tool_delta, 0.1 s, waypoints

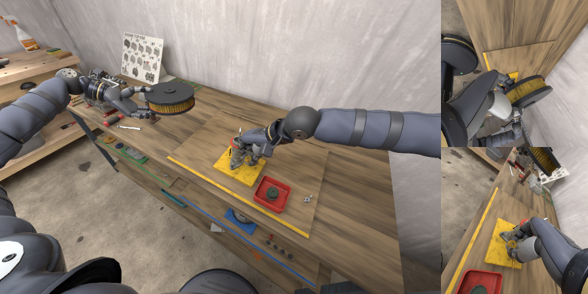R 93 414 347, 0 100 0, -71 0 71, 7, tips 15 32 125, 15 63 125, 7 45 62, -10 43 56, -22 42 51. L -232 283 506, 98 -16 10, -16 -99 -2, 42, tips 15 -19 124, 21 -76 125, 4 -76 125, -13 -75 121, -28 -72 109. Base. Camera 539, 0 72 69, 100 0 0

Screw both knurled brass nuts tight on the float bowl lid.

R500500499500500500493t500499500i500501500m500500500r500500499l500500500 L500501500499500500486t500478494i500513498m500508498r501503499l501501500 B500500500
